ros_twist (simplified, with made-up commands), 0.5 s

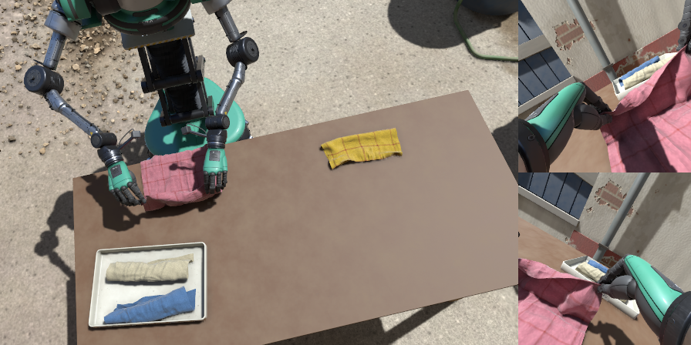R 726 -123 921, 54 26 -80, 82 8 57, 0, tips 15 42 126, 22 53 126, 4 47 126, -13 47 122, -28 49 109. L 722 92 878, 53 -26 -80, -82 8 -57, 0, tips 15 -38 126, 20 -52 126, 4 -51 126, -13 -46 122, -27 -49 109. Base. Camera 1298 234 2154, -42 2 -91, 20 98 -7

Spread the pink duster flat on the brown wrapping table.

right_twist: {linear: {x: -0.072, y: 0.000, z: -0.062}, angular: {x: 0.02, y: -0.06, z: -0.02}}
right_gripper: {position: 0.000}
right_thumb: {thumb_x: 0.000, thumb_y: 0.000, thumb_z: 0.000}
right_index: {index_x: 0.000, index_y: 0.000, index_z: 0.000}
right_middle: {middle_x: 0.000, middle_y: 0.000, middle_z: 0.000}
right_ring: {ring_x: 0.000, ring_y: 0.000, ring_z: 0.000}
right_little: {little_x: 0.000, little_y: 0.000, little_z: 0.000}
left_twist: {linear: {x: -0.039, y: 0.001, z: -0.040}, angular: {x: -0.02, y: -0.05, z: 0.02}}
left_gripper: {position: 0.000}
left_thumb: {thumb_x: 0.000, thumb_y: 0.000, thumb_z: 0.000}
left_index: {index_x: 0.000, index_y: 0.000, index_z: 0.000}
left_middle: {middle_x: 0.000, middle_y: 0.000, middle_z: 0.000}
left_ring: {ring_x: 0.000, ring_y: 0.000, ring_z: 0.000}
left_little: {little_x: 0.000, little_y: 0.000, little_z: 0.000}
cmd_vel: {linear: {x: 0.000, y: 0.000}, angular: {z: 0.000}}
